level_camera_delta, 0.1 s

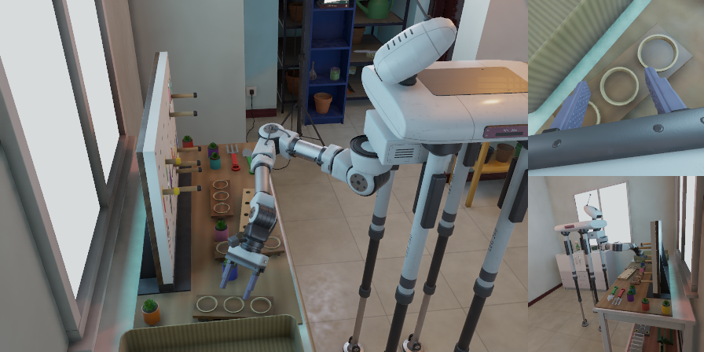R -80 1028 967, -35 75 -57, -85 0 53, 68. Base. Camera 1116, 0 55 83, 100 0 0

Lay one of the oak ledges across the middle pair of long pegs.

R499509497
